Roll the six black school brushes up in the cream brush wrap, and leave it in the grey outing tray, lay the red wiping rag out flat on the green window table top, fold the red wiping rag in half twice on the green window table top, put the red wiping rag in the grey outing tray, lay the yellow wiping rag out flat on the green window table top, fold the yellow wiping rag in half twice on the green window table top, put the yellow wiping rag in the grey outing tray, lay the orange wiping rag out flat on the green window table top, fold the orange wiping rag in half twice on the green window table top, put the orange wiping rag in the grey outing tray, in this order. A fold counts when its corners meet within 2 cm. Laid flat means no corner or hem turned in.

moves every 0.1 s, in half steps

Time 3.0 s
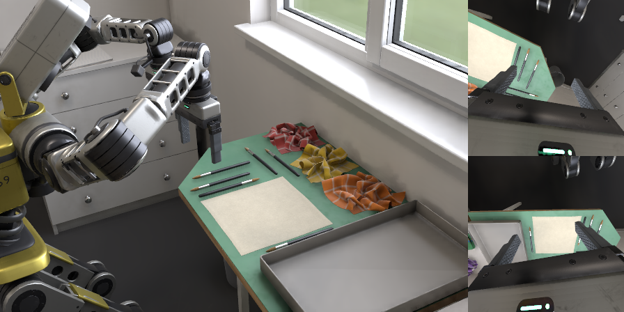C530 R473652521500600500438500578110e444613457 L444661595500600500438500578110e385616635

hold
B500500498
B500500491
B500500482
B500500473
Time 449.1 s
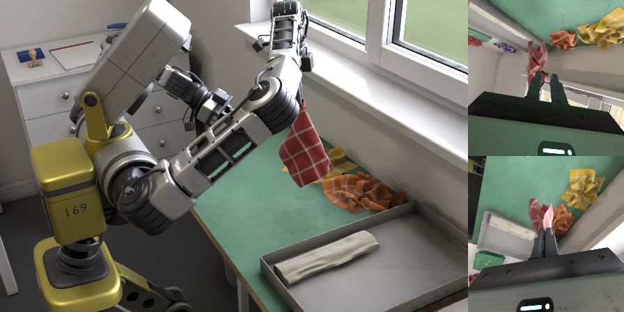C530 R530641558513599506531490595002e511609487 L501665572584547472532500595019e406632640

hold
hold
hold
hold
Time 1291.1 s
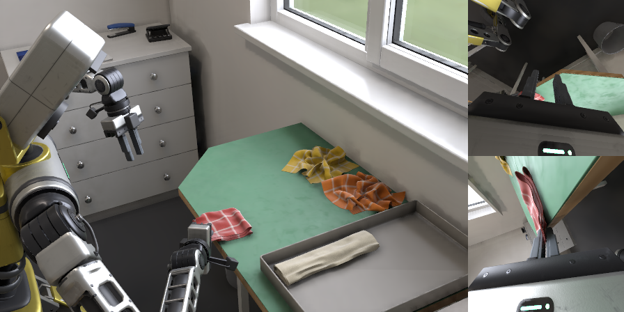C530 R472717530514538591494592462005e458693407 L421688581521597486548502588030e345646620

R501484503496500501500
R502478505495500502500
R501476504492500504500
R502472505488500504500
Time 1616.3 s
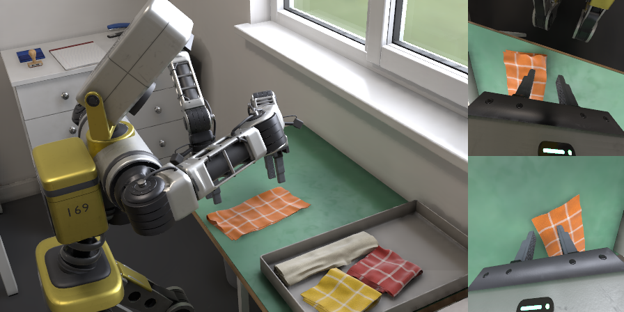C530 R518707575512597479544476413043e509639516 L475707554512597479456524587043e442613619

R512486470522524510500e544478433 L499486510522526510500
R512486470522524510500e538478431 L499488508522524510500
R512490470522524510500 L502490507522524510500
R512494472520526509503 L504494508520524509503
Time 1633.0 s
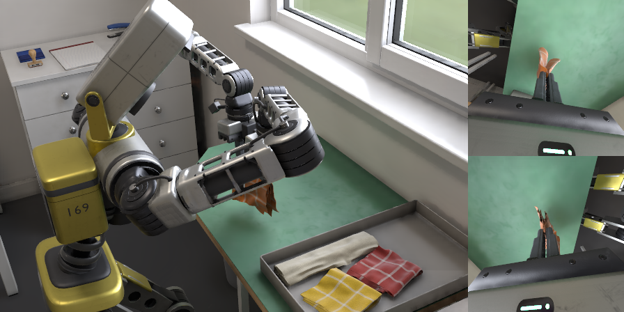C530 R508684541489599506421495439005e521620467 L495684557503599488579505561004e447615617

R482500473492496512500 L480500472490496509500
R482500473492496512500 L480500472490496511500
R479500474492496512500 L480500472490496511500
R479500474492498512500 L478500471490496509500
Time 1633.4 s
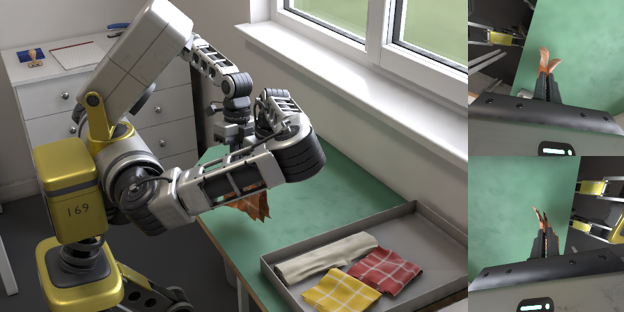C530 R504684535481598499424485437005e521621464 L491684551496598481576515563004e448617617

R481500475494498511500 L477500473490498509500
R482500473492498510500 L479500474489498509500e503502499
R482500473492496512500 L480500472489496509500
R479500474492496512500 L477500473490496509500
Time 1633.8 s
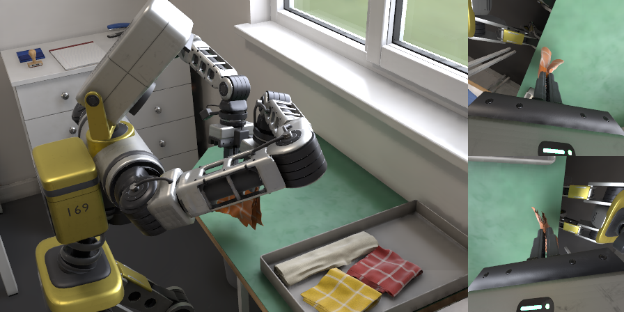C530 R500684530473596494427475437005e521623462 L486684545490596474574525563004e449617617

R479500474492498512500 L477500473490498511500
R479500474492498512500 L477500473490498511500
R479500474492498512500 L477500473490496509500
R478500471490498509500 L476500471490496509500
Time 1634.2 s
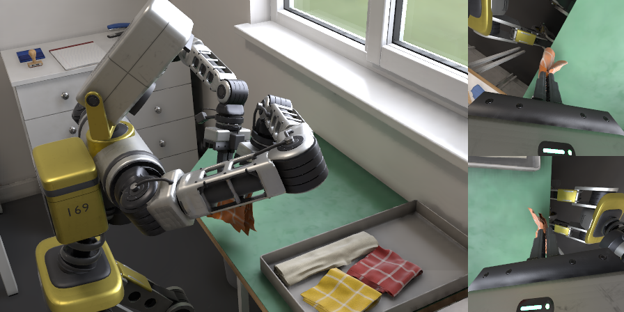C530 R496684524465593488430465438005e522624460 L481684540484593467570535563003e450620617

R476502471490498511500 L474500470490498511500
R474502470489498513500 L473502468489498513500
R473504468489498513500 L471504467487496513500e507510498
R472504465489498513500 L467504466487496513500
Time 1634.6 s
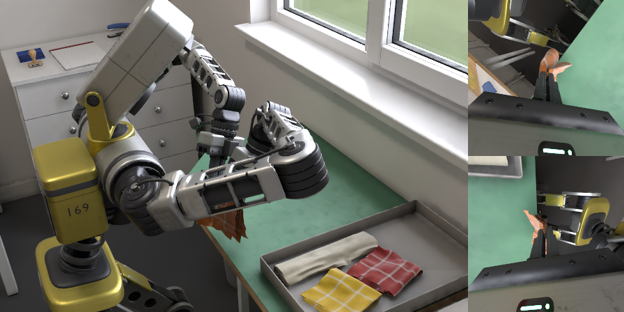C530 R490685517457588480434455440005e522626458 L475685533477588459565546561003e452622616

R470504464489498513500 L467504466487498513500
R469504466489498513500 L468504464487498513500
R470506469487498513500e500504494 L469506466488498511500
R474506470489498513500e499504496 L470506469488496511500
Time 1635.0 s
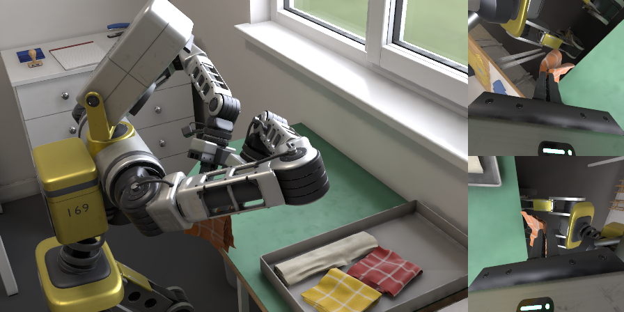C530 R484686510449582472440444443005e522627455 L469686525470582451560556557003e454626616

R476506473490498511500 L476506473488496511500
R479508476490498509500 L479508476490498509500
R482510479493498508500 L481510481493500508500
R488510485496498505500 L486510487496500505500
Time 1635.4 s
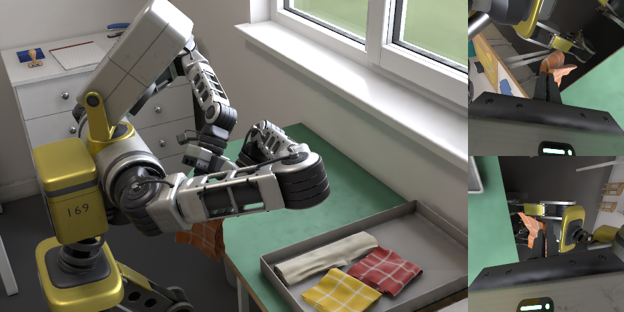C530 R479688505444576467445437446005e522629454 L464687520466576445555564554003e456630616

R492510491497500503500 L491510490497498503500
R497516497 L495516496
R500522500 L500522500e506508496
R500528500 L500528500e506506496
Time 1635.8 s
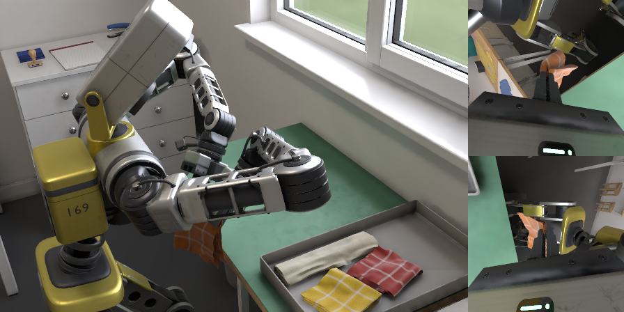C530 R479691505444575466445435447005e523631454 L464691519466575444554565554003e457632616

R500530500 L500530500
R500530500 L500530500
R502526501 L501526503
R503520503 L503520503
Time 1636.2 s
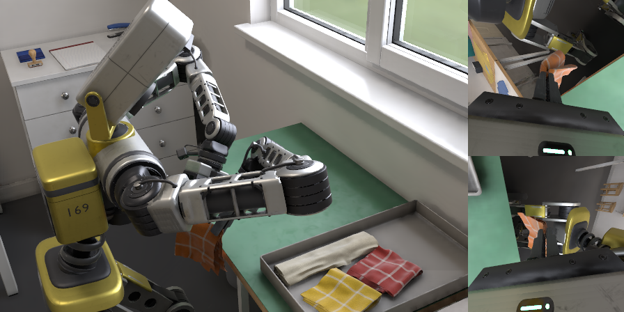C530 R479697505444575466446435447005e524634456 L464697520466575444554565554003e458635615

R506514506 L506514506
R513512511 L513510513
R518510517 L518510517
R519508519 L519510519
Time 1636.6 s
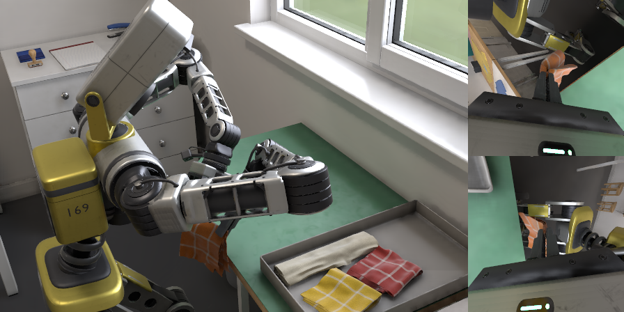C530 R482700507444575466445435447005e525635458 L467700522466576444554564554003e458637616

R521508520 L520510522
R523510520 L522508522
R526510524503500499500 L524510523501500498500e497504503
R527510526503500497500 L527510526503500499500e497500503
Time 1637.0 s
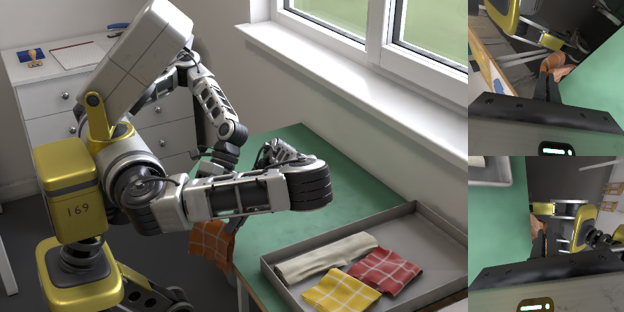C530 R487702512444576467445436446005e525637462 L471702527466576444555564554003e457639618

R530510529 L530510529503500497500e497504503
R531512532501500496500 L531512532503500497500e496508505
R531512532503500497500 L530512531503500497500e496506505
R530512529503500497500 L530512529503500497500e496506505
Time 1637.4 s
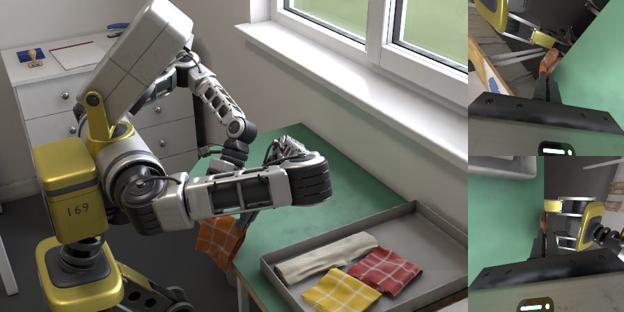C530 R493704519445578468444438445005e526638467 L478704534468578446556562555003e456640619

R530512529503500497500 L532510530503500497500e496506505
R532510530504500495500 L531510532503500497500e500504500
R532510530504500495500 L531510532503500497500
R530512529503500497500 L530510529503500497500
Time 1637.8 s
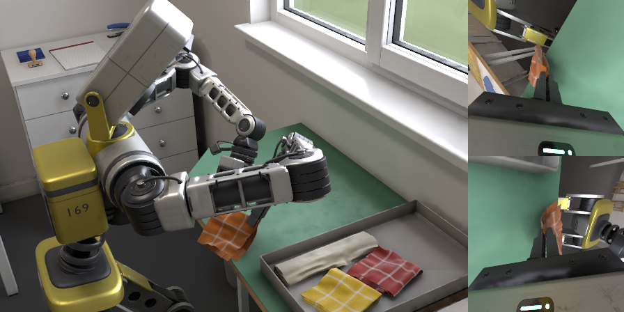C530 R500706525448580470442441444005e526639473 L485706540469580448557559557003e455642620

R530512529503500497500 L531512527503500497500
R531512527504500495500 L529514527506500496500
R529514527504498495500 L528516529
R527518526504500495500 L526516528504500495500
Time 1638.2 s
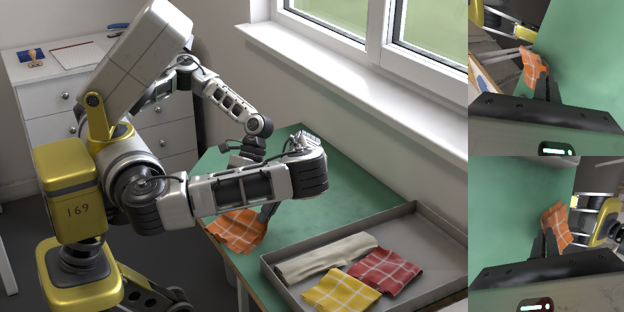C530 R506709531450582472441444442005e526641478 L491709546471582450559556558003e455643620

R526518528504500495500 L525518525504500495500e503502497
R524516523503500497500 L524516523e506500494
R521516520503500497500 L523516520503500497500
R518514517503500497500 L517514518
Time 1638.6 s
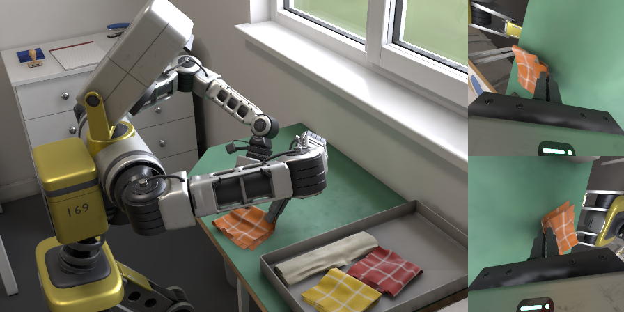C530 R511713536452584474440447441005e525644483 L496713551474584452560553559003e456644620

R516512516 L514512515503500499500
R514510513503500499500 L514510513503500499500
R513510511 L513510511
R509508510501500498500 L509508510
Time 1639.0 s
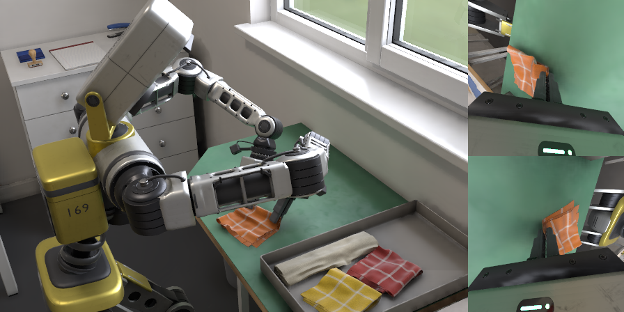C530 R514715539452584475439448440005e525646485 L498715554474584453561552560003e457646619

R508508507 L506506506501500498500
L505504504
hold
hold
hold
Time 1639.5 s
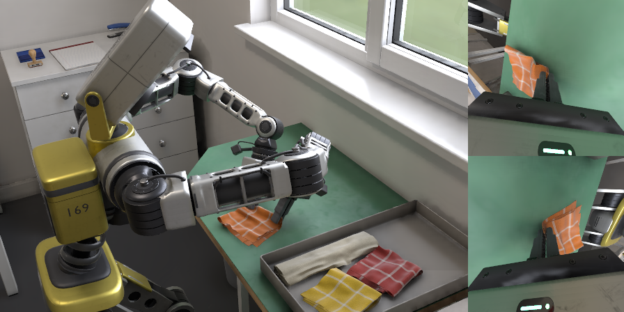C530 R514716539453585475439448440005e525646487 L499716554475585453561552560003e457646619

L497498497500500500515
L492494493500500500530
L490492492
L494494494500500500511
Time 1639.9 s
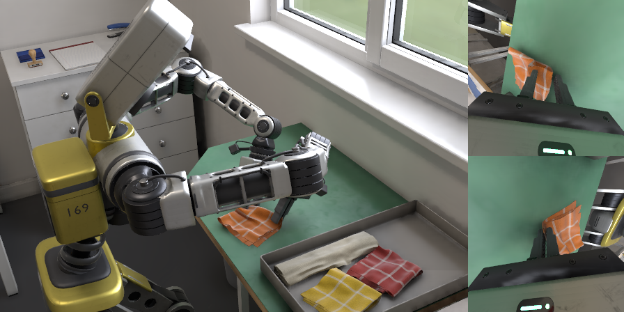C530 R514716539453585475439448440005e525646487 L497714553474584453561552560041e456646619

R499500502 L491492490
L494494494
L495496496
L498498499
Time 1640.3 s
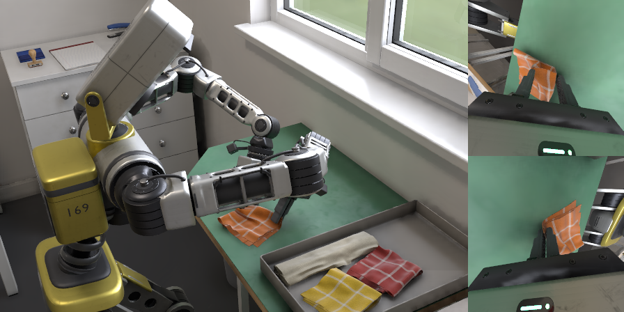C530 R514716540453585475439448440005e525646487 L496713552475585453561552560044e456645620

L505496504503500497500
L511492510507500492500
L514490513510500491500
L514490515510500491500
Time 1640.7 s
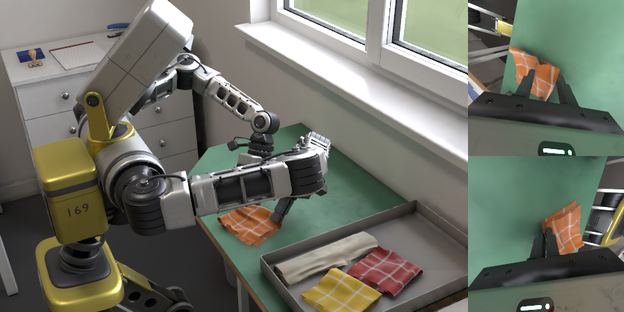C530 R514716540453585475439448440005e525646487 L499712554479588457564545562044e456642620

L513492513509500492500
L513492513509500492500e499480497
L515490511508500490500e499476496
L514490513508500490500
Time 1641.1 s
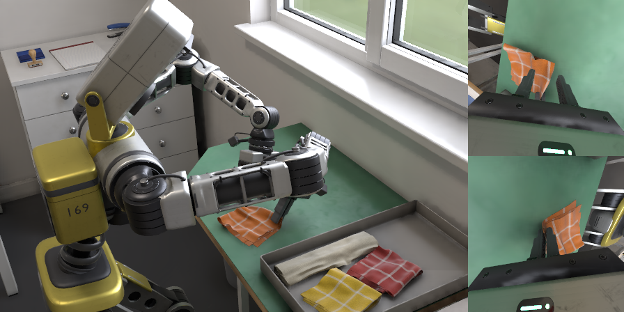C530 R514716540453585475439448440005e525646487 L501710557485592463566537565044e455638619

L513492513509500492500
L512490515509498492496
L507484523511498493500
L500480536510498495492
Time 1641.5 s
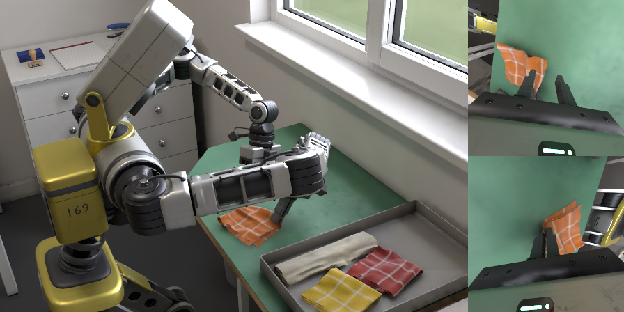C530 R514716540453585475439448440005e525646487 L503707561490595470567529568036e454634619

L495478540510498497500
L490478543511496498497
L488478542511496498500
L483478543511496499497e472474514
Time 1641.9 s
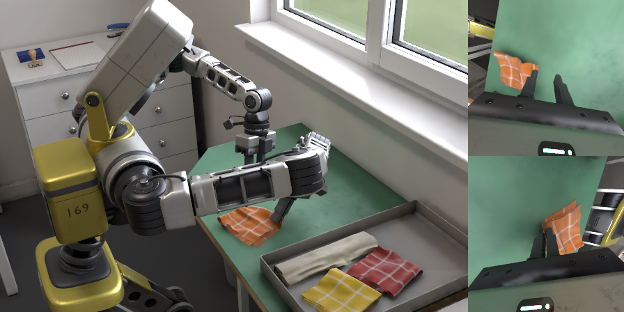C530 R514716540453585475439448440005e525646487 L501702570493597477566522572030e449630623

L481480544511496499500e470474515
R500498500503500499500 L480480546510496497500e464476517
R502490501504500493500 L476482547508494496500
R503480503508500488500 L472482545506492496496
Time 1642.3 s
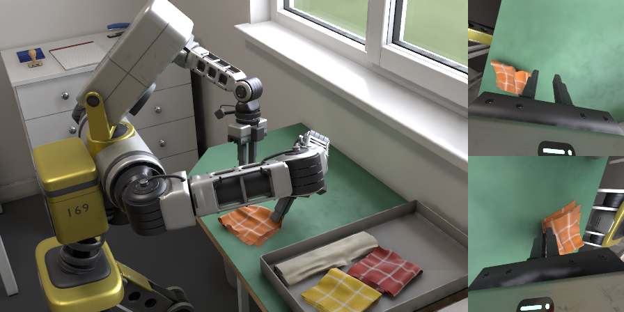C530 R515714540456587477438452439005e525645486 L496698580496598482563516576026e441625626

R502474505510498484500 L467482546504490493500
R500474506510498484500 L462482548504490493500
R499472508509498486500 L456484548504490493500
R500472506511500487500 L452484547504490495496e430494525
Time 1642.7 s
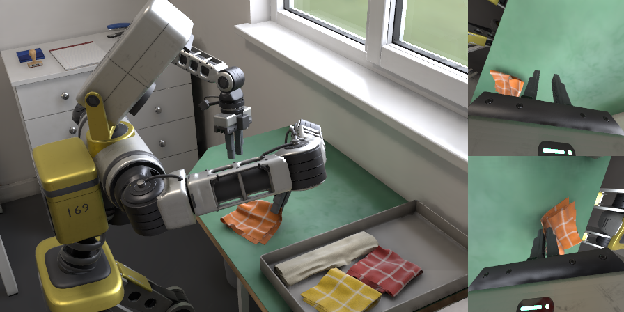C530 R515708541466592483434463435005e525639482 L488694590502599486558510581022e428624633

R500470506511500485500 L448484546504490495500
R499470508510498484500 L444484546506490496500
R499468510510498484500 L438486551506490494500
R499466510509498486500 L436486552504490493500
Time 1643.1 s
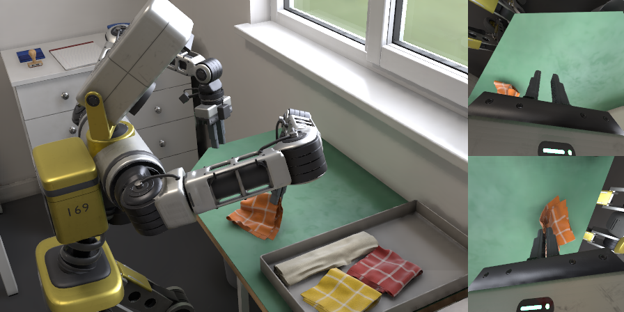C530 R514702543477597490431476432004e524633479 L475691600508599489552505585022e410626638

R498466512508500488500 L433486549504490495500
R500464513507502492500 L434488545504490495500
R499462515506502494500 L458494530
R497460516506502494500 L483498511502498501500
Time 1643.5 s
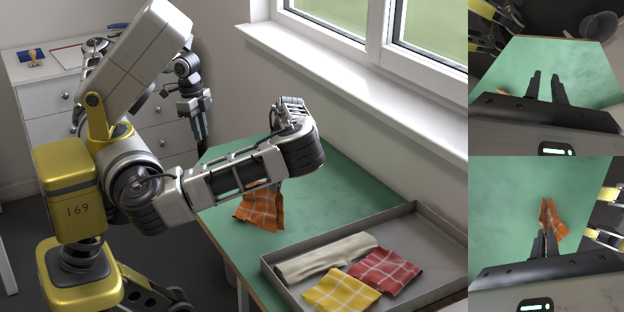C530 R514694546483598496429485431004e523628477 L464689608512599492548502588022e391634640

R496458518504502493500
R496456518504502493500
R495454520506502494500
R495454521506502494500
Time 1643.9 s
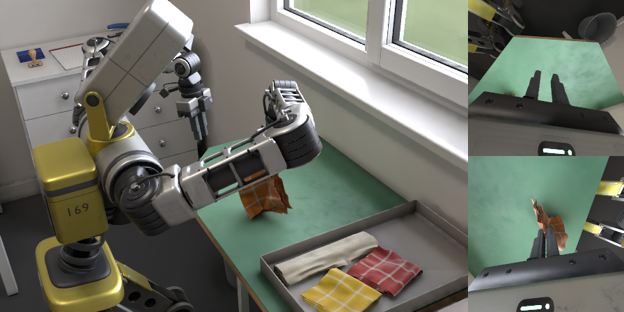C530 R513684550488599500427491432004e521623478 L464689608511599492548501588022e391634640

R495456521506502494500
R494456523506502494500
R494456523506502494500
R492458523506502494500
